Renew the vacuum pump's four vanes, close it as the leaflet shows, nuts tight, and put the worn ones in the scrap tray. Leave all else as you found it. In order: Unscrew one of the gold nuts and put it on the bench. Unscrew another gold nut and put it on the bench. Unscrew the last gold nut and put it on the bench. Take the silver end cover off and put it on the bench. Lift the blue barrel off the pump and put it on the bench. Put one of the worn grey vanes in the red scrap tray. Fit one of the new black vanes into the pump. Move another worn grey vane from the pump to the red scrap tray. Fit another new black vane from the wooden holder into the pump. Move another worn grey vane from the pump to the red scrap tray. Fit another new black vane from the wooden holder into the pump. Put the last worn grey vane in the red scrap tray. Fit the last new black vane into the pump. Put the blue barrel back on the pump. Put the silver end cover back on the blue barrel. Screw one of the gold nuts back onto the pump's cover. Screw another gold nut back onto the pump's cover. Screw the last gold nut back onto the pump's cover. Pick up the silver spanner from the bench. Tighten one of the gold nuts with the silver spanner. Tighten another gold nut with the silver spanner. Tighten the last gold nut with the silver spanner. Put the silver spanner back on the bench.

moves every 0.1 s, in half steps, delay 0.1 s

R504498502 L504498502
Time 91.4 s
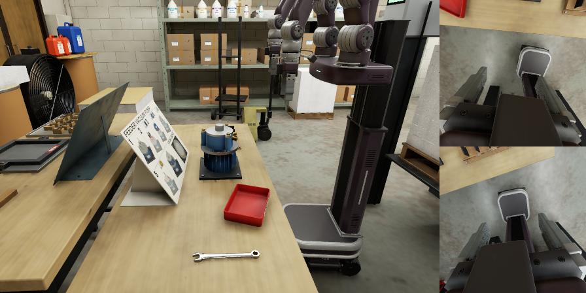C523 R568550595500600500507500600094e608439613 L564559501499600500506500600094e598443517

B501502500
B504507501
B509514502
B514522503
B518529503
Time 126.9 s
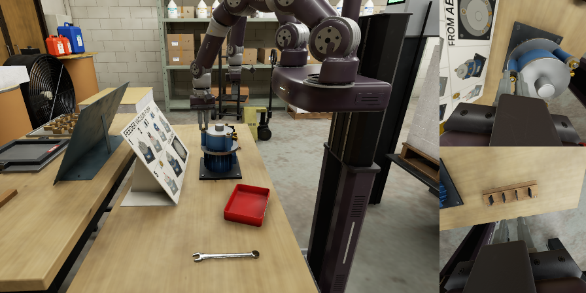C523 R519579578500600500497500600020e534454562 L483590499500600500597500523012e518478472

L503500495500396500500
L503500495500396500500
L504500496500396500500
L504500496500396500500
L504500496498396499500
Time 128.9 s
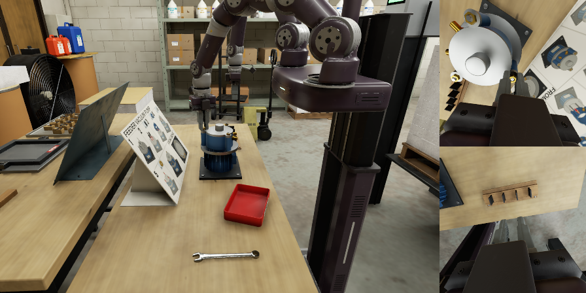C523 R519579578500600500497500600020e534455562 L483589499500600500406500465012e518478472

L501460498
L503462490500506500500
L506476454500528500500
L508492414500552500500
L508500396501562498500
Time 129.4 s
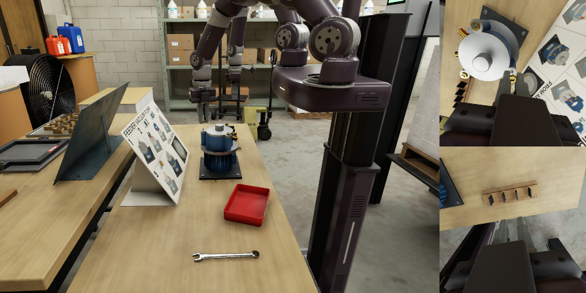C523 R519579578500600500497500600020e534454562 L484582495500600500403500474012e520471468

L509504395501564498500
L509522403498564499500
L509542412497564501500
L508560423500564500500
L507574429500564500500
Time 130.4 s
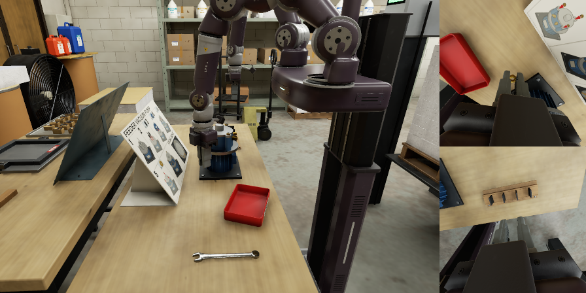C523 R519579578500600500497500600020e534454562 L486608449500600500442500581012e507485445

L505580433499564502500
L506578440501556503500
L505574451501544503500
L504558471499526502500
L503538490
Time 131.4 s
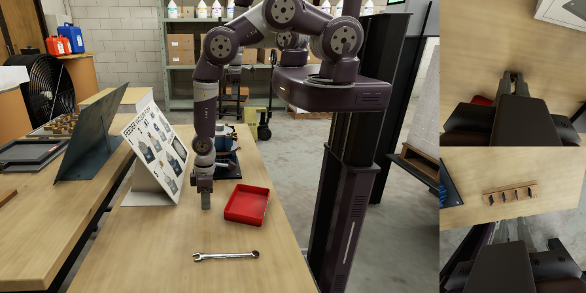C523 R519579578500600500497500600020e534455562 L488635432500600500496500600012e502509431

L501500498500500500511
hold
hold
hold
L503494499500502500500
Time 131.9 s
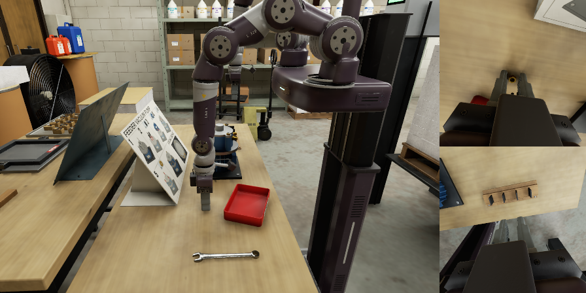C523 R519579578500600500497500600020e534455562 L487635431500600500496500600023e502509431

L504468506500510500500
L504440518502522501500
L510426534502548501500
L513422549500570500500
L514422556500580500500
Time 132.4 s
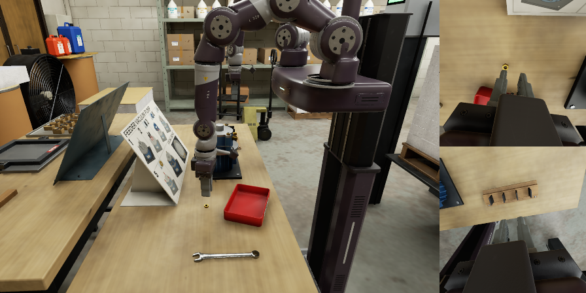C523 R519578578500600500497500600020e534455562 L489622437500600500523500597023e503498435

L513424558500584500500
L515424559501584498500
L516422557501584498500
L514422556501584498500
L516422557501584498500
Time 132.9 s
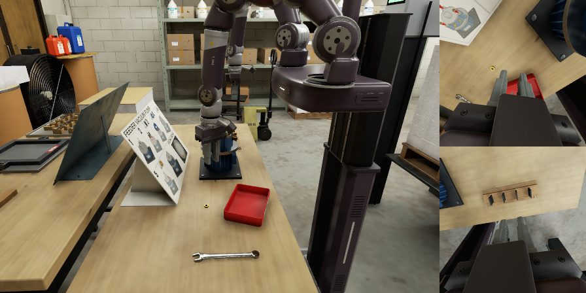C523 R519579578500600500497500600020e534455562 L492601453499600500585501552023e510478447

L518424558501582498500
L517428560501582498500
L518444567501584498500
L519462577501584498500
L522480585501584498500
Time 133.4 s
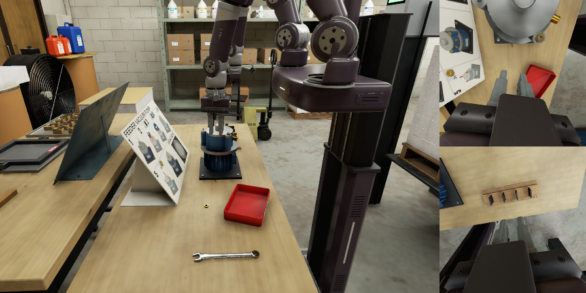C523 R519579578500600500497500600020e534455562 L497583471499600500597501476023e522463456

L523492592501584498500
L524498595501584498500
L524500595503584499500
L524500595503582499500
L523498592503580499500
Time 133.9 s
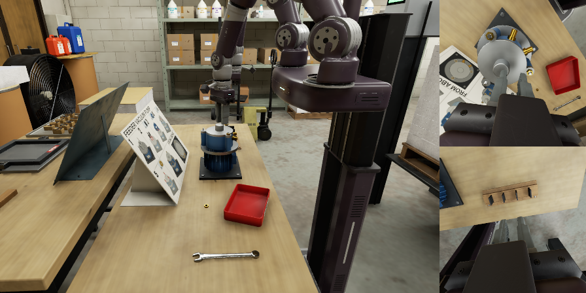C523 R519579578500600500497500600020e534454562 L503582497500600499551499414023e529465471

L522502581503572499500
L518508563503558499500
L511516535503532499500
L505520512
L502512501502502501500
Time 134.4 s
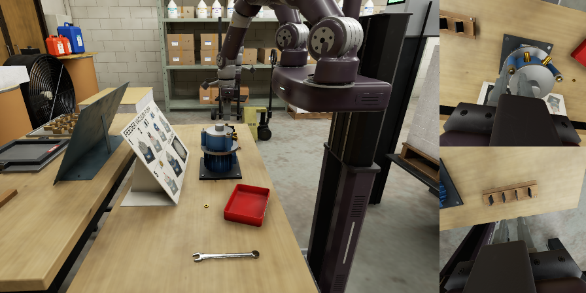C523 R519579578500600500497500600020e534454562 L507584513500600499504499400023e533471481

hold
hold
hold
L504510497500494500500
L504522497500490500500
L501524498
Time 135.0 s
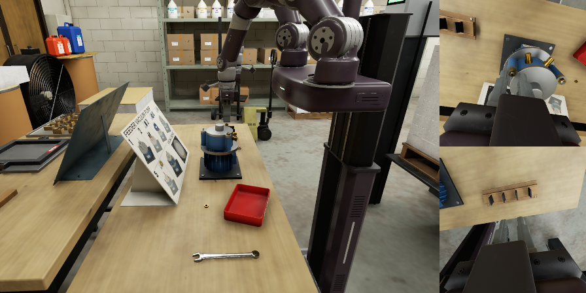C523 R519579578500600500497500600020e534454562 L507587513500600500507500400023e532474482

L501520498
L503510499502498501500
hold
L504500497500500500500
L502498496500500500477
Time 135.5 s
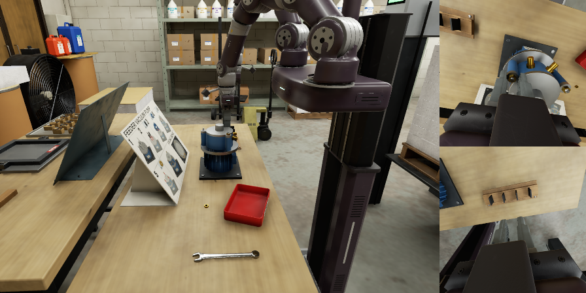C523 R519579578500600500497500600020e534454562 L507591514500600500509500400023e531476483

hold
hold
hold
hold
hold
L504500497500456500500
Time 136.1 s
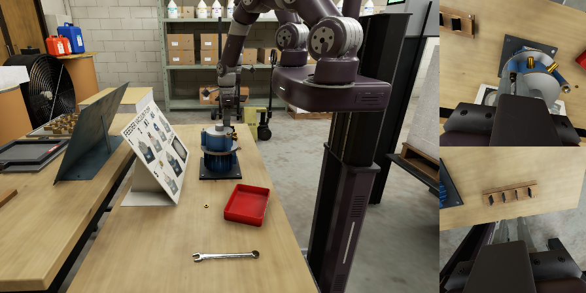C523 R519579578500600500497500600020e534454562 L507591514500600500509500400012e531476483

L502498496500412500500
L502498496498398499500
L502498496498396499500
L502498496499396502500
L502498496499396502500
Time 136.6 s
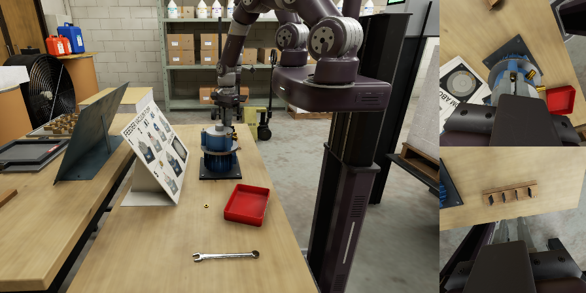C523 R519579578500600500497500600020e534454562 L507591514500600500579500439012e531476483

L502498496500396500500
L502498496500398500500
L502498496500398500500
L502498496500396500500
L502498496500396500500
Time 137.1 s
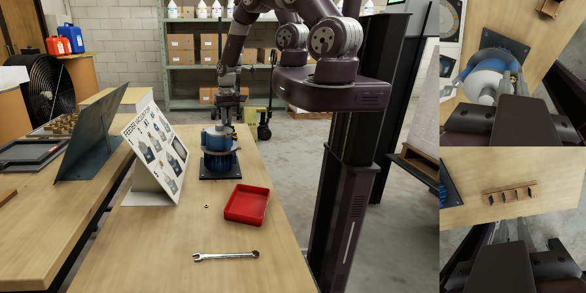C523 R519579578500600500497500600020e534454562 L507591514500600500594500533012e531476483

L502498496497396501500
L502498496497396501500
L502498496500396500500
L502498496500396500500
L502498496499396502500
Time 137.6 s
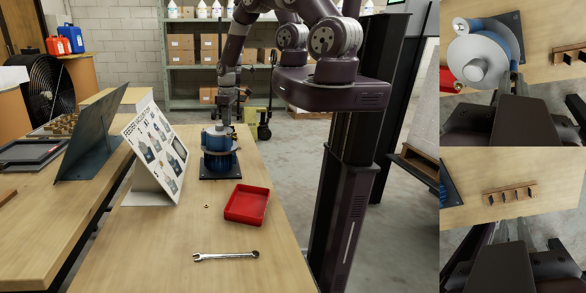C523 R519579578500600500497500600020e534454562 L507591514500600500523500597012e531476483

L502498496499398502500
L502498496499398502500
L502498496499396502500
L502498496499396502500
L502498496499396502500
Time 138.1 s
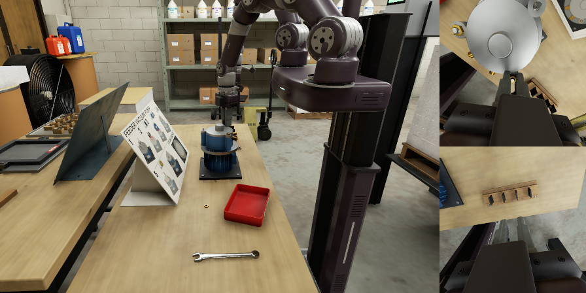C523 R519579578500600500497500600020e534454562 L507591514500600500431500573012e531476483

L502498496499396502500
L502498496499396502500
L502498496499404502510
L502498496500440500508
hold
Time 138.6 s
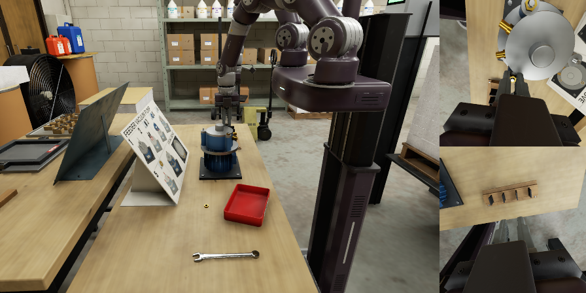C523 R519579578500600500497500600020e534454562 L507591514501600500401501489021e531476483

hold
L503498499499508502500
L503498499499544502500
L503498499502584501500
L503498499501602498500
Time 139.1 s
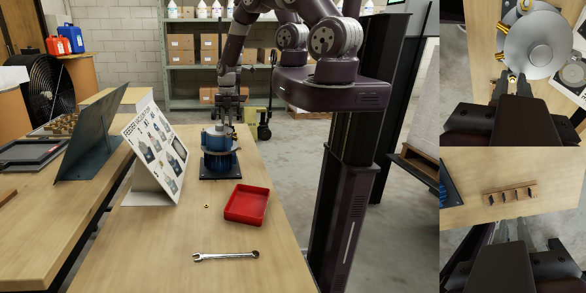C523 R519579578500600500497500600020e534454562 L507591514500600499400500508020e531476483

L501498498501606498500
L501500498501606498500
L502500496500604500500
L503498499500604500500
L503498499501606498500
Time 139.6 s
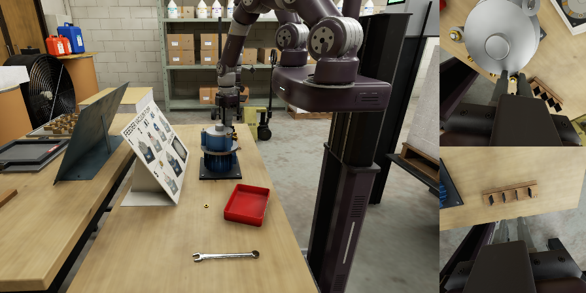C523 R519579578500600500497500600020e534454562 L507591514500600499453501589020e531476483

L501498498501606498500
L502498496502604501500
L502498496502604501500
L504498497500606500500
L503498499498606499500
